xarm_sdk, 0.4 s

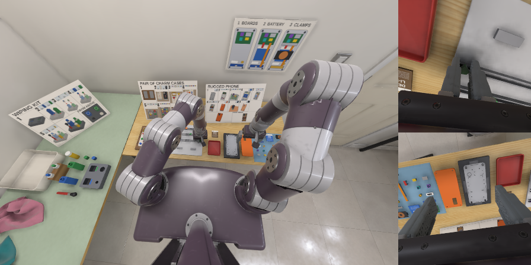R 336 -242 1050, 0 0 -100, 0 100 0, 94. L 423 20 830, 0 -1 -100, -12 99 -1, 17. Base. Camera 8 3 1708, 48 3 -88, 6 -100 0
right.set_servo_cartesian([335.6, -242.4, 1049.9, 179.9, -0.1, -180.0])
right.set_gripper_position(850)
left.set_servo_cartesian([422.6, 20.2, 830.2, -179.5, 0.2, -173.0])
left.set_gripper_position(157)
base.move(0.0, 0.0, 0.0)

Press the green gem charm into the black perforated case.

right.set_servo_cartesian([335.7, -242.6, 1049.8, 180.0, -0.1, -180.0])
left.set_servo_cartesian([423.4, 20.7, 837.8, -179.5, 0.3, -173.0])
left.set_gripper_position(3)
